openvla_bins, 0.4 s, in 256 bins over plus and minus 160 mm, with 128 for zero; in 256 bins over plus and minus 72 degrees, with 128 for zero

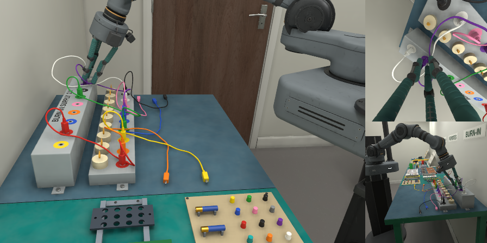R -297 -142 938, -48 78 40, 88 44 19, 21. Base. Camera 415, 6 -90 -44

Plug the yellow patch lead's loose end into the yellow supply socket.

136 114 122 128 128 128 43 128 128 128
